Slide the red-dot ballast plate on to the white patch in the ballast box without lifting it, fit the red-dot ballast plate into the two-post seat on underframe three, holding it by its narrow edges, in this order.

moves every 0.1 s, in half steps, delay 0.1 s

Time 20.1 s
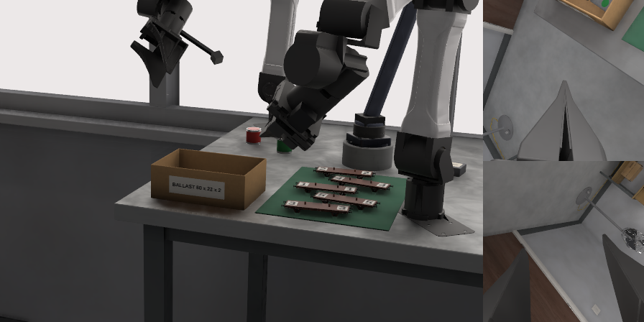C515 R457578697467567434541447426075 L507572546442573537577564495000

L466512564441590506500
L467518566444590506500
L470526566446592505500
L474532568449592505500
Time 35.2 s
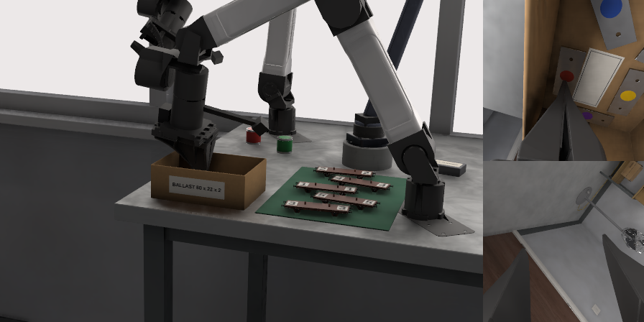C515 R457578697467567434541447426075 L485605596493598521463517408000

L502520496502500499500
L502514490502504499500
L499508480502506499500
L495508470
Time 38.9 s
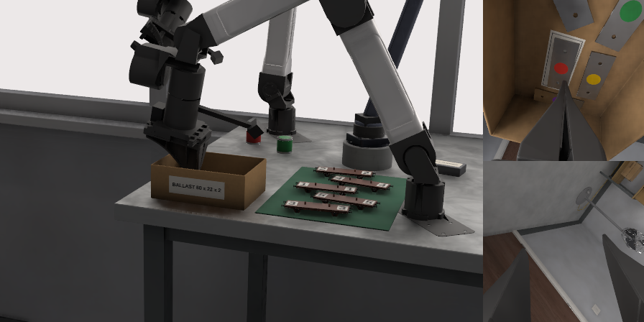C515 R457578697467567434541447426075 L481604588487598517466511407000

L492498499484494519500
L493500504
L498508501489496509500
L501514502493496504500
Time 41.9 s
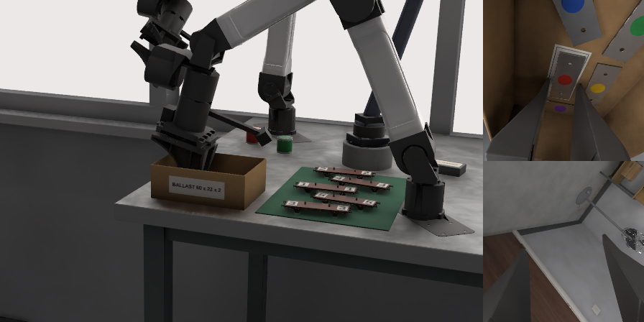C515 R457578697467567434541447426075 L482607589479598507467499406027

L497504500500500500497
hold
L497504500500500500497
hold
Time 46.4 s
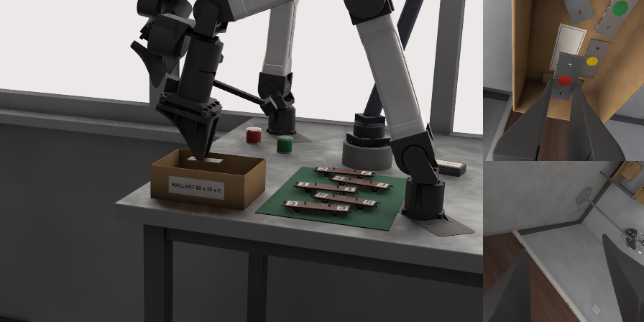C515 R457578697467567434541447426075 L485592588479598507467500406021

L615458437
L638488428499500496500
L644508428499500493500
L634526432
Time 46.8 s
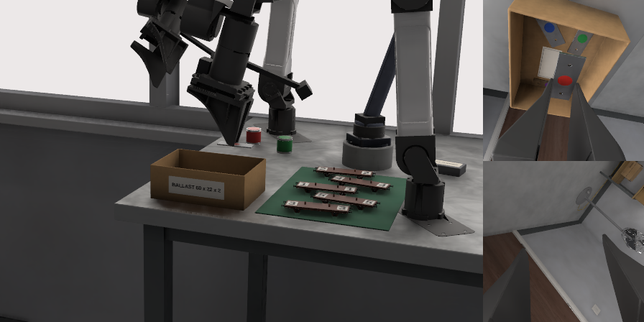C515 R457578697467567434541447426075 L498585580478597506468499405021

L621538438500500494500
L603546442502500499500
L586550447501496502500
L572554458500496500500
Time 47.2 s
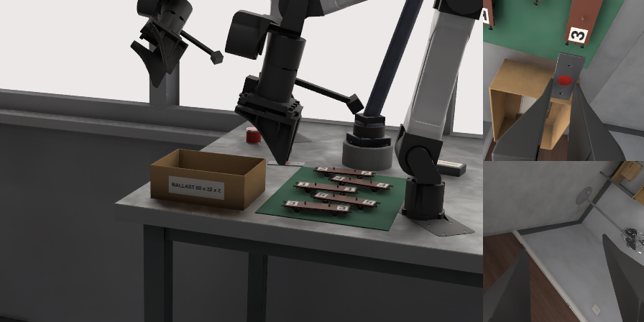C515 R457578697467567434541447426075 L521590568483598504472499404021

L559552473500498497500
L536538487502500499500
L515522495503502500500
hold
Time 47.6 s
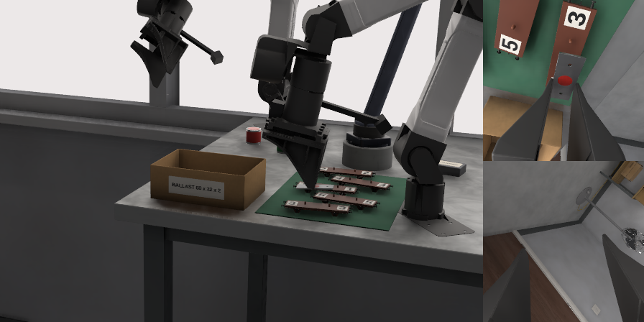C515 R457578697467567434541447426075 L531598563486599503475500403021

hold
hold
hold
hold
hold
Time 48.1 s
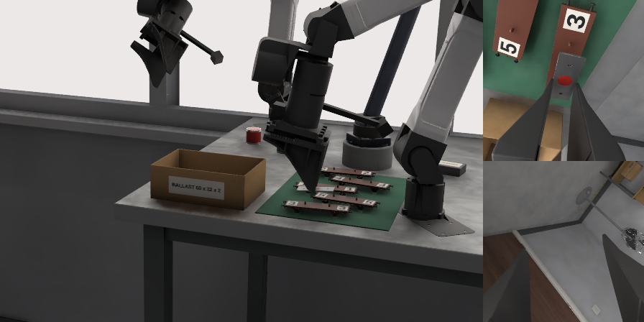C515 R457578697467567434541447426075 L531598563485599504475500403021

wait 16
L494512502501504504500
L495522504500506506500
L500528503500506503500
L501526502501506502500
L498518501501504502500
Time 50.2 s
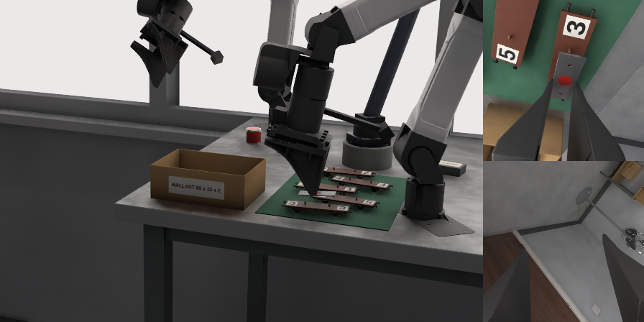C515 R457578697467567434541447426075 L532601564486599504474500404021

hold
hold
hold
hold
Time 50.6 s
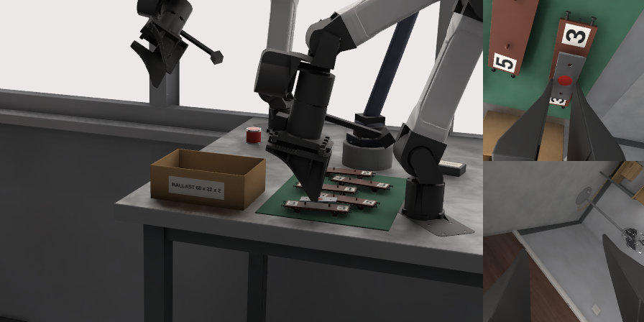C515 R457578697467567434541447426075 L532603564486599504473500404021

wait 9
L496504501
L493506501
L496508501
L498508501500502500500
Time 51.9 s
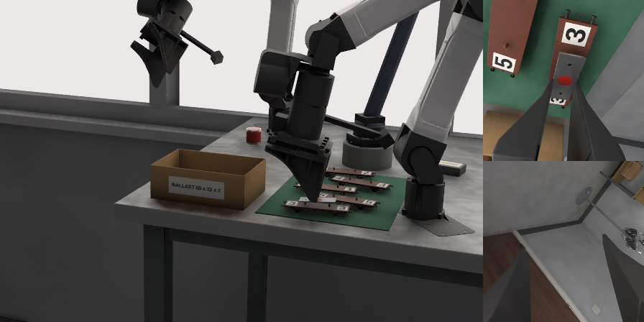C515 R457578697467567434541447426075 L532603563486599504473500404021

L498508501
hold
hold
L496502501501502502500
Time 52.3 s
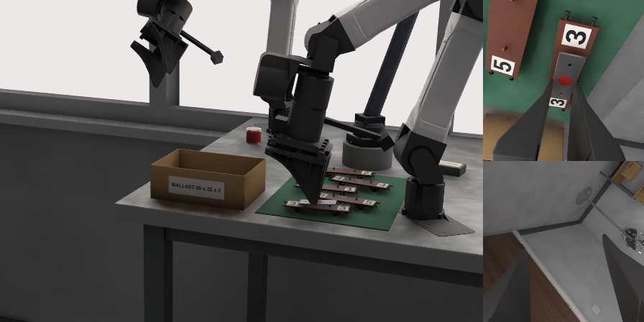C515 R457578697467567434541447426075 L532604564486599504473500404021

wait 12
L496504501
L493508501
L496512501
L497512503
hold
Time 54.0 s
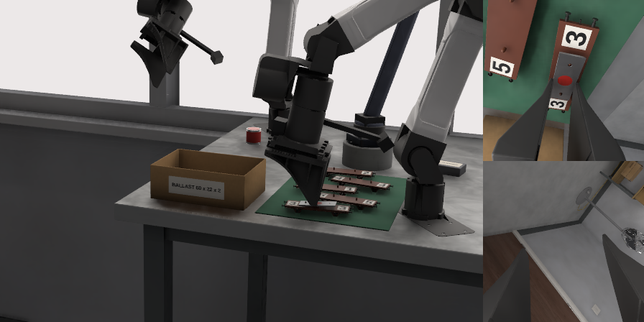C515 R457578697467567434541447426075 L532605563487599504473500404021

L497506503
hold
hold
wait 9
L507500499500500497513
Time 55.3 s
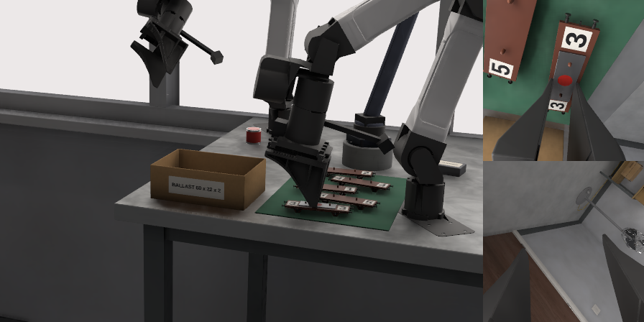C515 R457578697467567434541447426075 L532605564486599504472500404021

L516494500499500493500
L527482500501500489500
L534468502501500486540
L528446502501500486540
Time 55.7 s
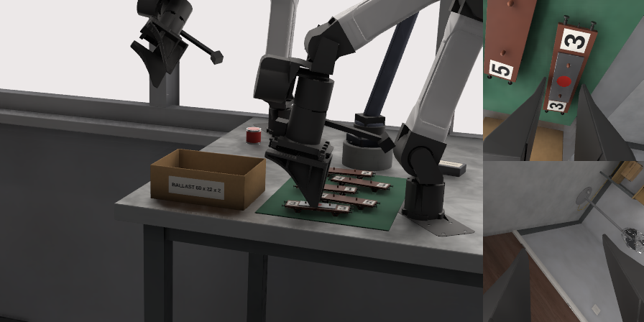C515 R457578697467567434541447426075 L533604563488599504472500404046

L517430504502500487518
L494418502501500492500
L477414501500500497500
L470422499501498502500
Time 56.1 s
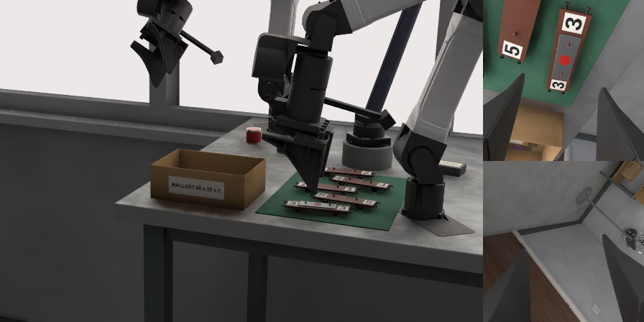C515 R457578697467567434541447426075 L532594563489599504472500404075

L470436499501498504500
L483458499
hold
hold
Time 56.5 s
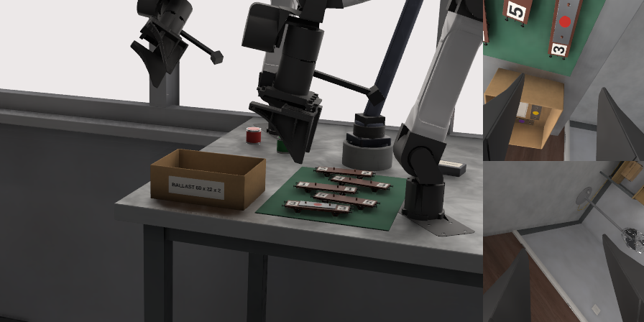C515 R457578697467567434541447426075 L526584563484599504473499404075

L507496502
hold
hold
hold
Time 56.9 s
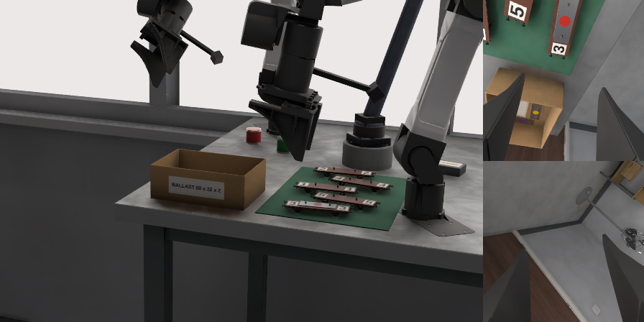C515 R457578697467567434541447426075 L526584563486599504473500404075

hold
hold
hold
L501500502
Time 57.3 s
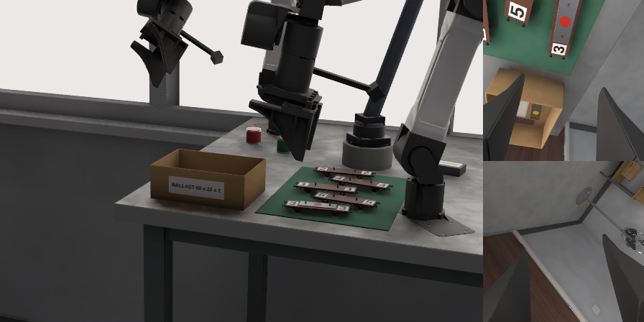C515 R457578697467567434541447426075 L526584563486599504473500404075

hold
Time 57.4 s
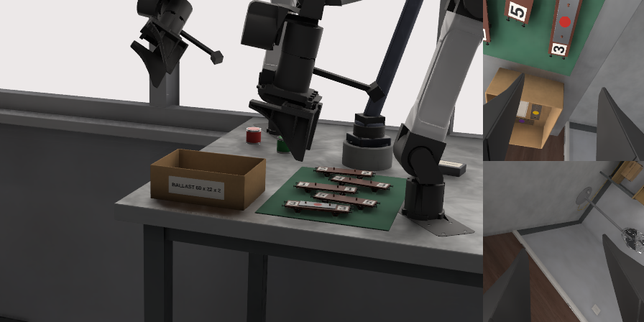C515 R457578697467567434541447426075 L526584563486599504473500404075

hold
hold
hold
hold
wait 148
done
